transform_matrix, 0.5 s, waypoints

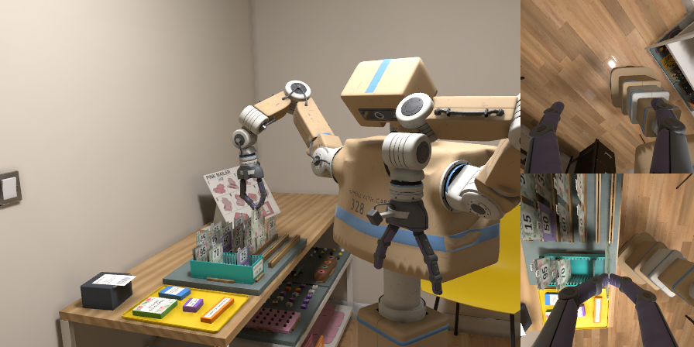R 188 -491 259, -10 2 -99, -63 78 8, 0, tips 0 -4 145, 0 7 146. L 287 291 295, 0 0 -100, 0 -100 0, 126, tips 0 75 146, 0 -74 147. Base. Camera 941 928 659, -47 -86 -18, -87 49 -5
right matrix: -0.773 -0.627 -0.101 0.188 -0.631 0.776 0.017 -0.491 0.068 0.076 -0.995 0.259; gripper: 0.000; thumb: 0.000 -0.004 0.145; index: 0.000 0.007 0.146
left matrix: 1.000 0.001 -0.002 0.287 0.001 -1.000 -0.001 0.291 -0.002 0.001 -1.000 0.295; gripper: 0.126; thumb: 0.000 0.075 0.146; index: 0.000 -0.074 0.147
base: 0.000 0.000 0.000

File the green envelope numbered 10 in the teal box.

right matrix: -0.777 -0.626 -0.058 0.220 -0.629 0.776 0.048 -0.467 0.015 0.074 -0.997 0.228; thumb: 0.000 0.019 0.131; index: 0.000 -0.027 0.122
left matrix: 1.000 0.001 -0.001 0.287 0.001 -1.000 -0.002 0.291 -0.001 0.002 -1.000 0.295
